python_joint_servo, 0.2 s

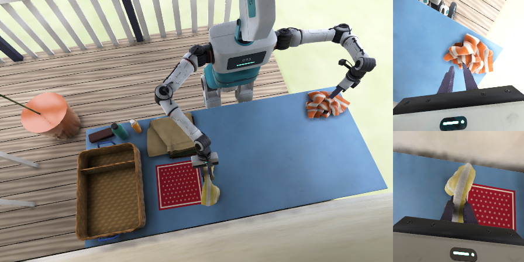R joints 99 49 -108 81 -102 56 41, 662 -335 112, 50 -3 -86, -5 -100 0, 22. L joints 106 83 -87 102 96 -108 51, 378 471 208, 0 0 -100, -53 85 0, 27. Torso joints 330. Base. Camera 850 -400 1296, -37 6 -93, 22 98 -3
right.servo_j([1.733, 0.848, -1.885, 1.410, -1.776, 0.976, 0.712])
right.gripper.move(0.022)
left.servo_j([1.850, 1.456, -1.513, 1.777, 1.676, -1.889, 0.898])
left.gripper.move(0.027)
torso.move(0.330)
base.move(0.000, 0.000, 0.000)

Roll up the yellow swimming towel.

right.servo_j([1.734, 0.849, -1.885, 1.412, -1.777, 0.977, 0.715])
right.gripper.move(0.019)
left.servo_j([1.850, 1.455, -1.514, 1.777, 1.676, -1.889, 0.902])
